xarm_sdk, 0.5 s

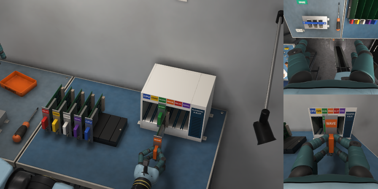R 529 -414 971, 100 -1 1, -1 -100 0, 5, tips 19 -9 130, 19 12 131, -19 12 130, -19 -9 130. L 516 196 1268, 0 0 -100, 0 -100 0, 112, tips 19 66 131, 19 -66 131, -19 -66 131, -19 66 131. Base. Camera -525 -669 2197, 72 21 -66, 30 -95 2
right.set_servo_cartesian([529.4, -414.3, 971.4, 28.2, -89.5, 151.3])
right.set_gripper_position(40)
right.move_thumb(18.8, -9.2, 129.8)
right.move_index(18.6, 12.2, 131.0)
right.move_middle(-18.6, 12.0, 130.1)
right.move_ring(-18.6, -9.4, 130.2)
left.set_servo_cartesian([516.3, 195.5, 1267.6, -180.0, 0.1, 0.0])
left.set_gripper_position(850)
left.move_thumb(18.6, 66.1, 131.0)
left.move_index(18.6, -66.1, 131.0)
left.move_middle(-18.6, -66.1, 131.0)
left.move_ring(-18.6, 66.1, 131.0)
base.move(0.0, 0.0, 0.0)

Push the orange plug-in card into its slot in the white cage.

right.set_servo_cartesian([583.9, -413.7, 971.8, 27.9, -89.2, 151.5])
right.set_gripper_position(0)
right.move_thumb(18.8, 26.8, 102.8)
right.move_index(18.6, -38.8, 74.6)
right.move_middle(-18.6, -37.0, 77.1)
right.move_ring(-18.6, 37.5, 77.3)
left.set_servo_cartesian([516.3, 195.5, 1267.5, -180.0, 0.1, 0.0])
base.move(0.1, 0.0, 0.0)
